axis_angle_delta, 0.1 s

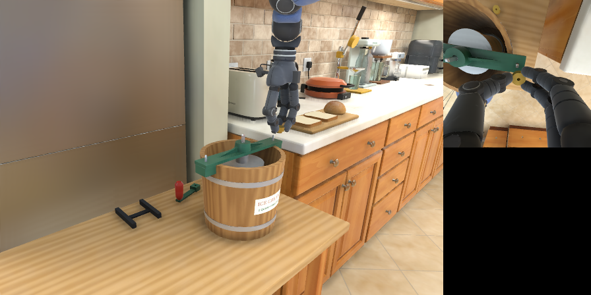R 459 -846 270, 0 1 -100, -35 -94 0, 15, tips 0 -19 177, 15 17 178, -15 18 178. Base. Camera 290 38 513, 34 -88 -34, -93 -37 2

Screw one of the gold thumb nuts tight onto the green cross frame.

position: 0.3 -0.1 -0.2; rotation: 0.01 0.01 1.00 4.0; gripper: 0.0; thumb: 0.0 1.0 -0.4; index: 0.0 -0.6 -0.2; middle: 0.0 -1.0 -0.4
